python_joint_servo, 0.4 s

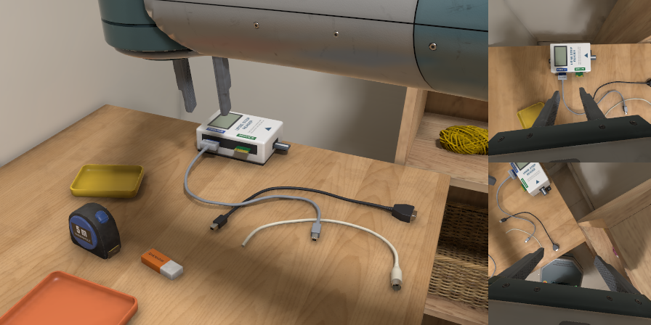R joints 103 17 -98 93 -78 85 -105, 602 -16 246, 0 0 -100, 0 -100 0, 128. L joints 85 33 -88 61 92 -76 -16, 796 279 136, 13 -18 -98, -68 -73 4, 50. Torso joints 664. Camera 48 577 490, 78 -38 -50, -44 -90 1
right.servo_j([1.795, 0.296, -1.706, 1.632, -1.364, 1.492, -1.828])
right.gripper.move(0.128)
left.servo_j([1.485, 0.583, -1.530, 1.058, 1.611, -1.333, -0.288])
left.gripper.move(0.050)
torso.move(0.664)

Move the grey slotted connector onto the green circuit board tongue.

right.servo_j([1.796, 0.297, -1.705, 1.634, -1.364, 1.492, -1.826])
left.servo_j([1.431, 0.433, -1.493, 0.747, 1.608, -1.272, -0.582])
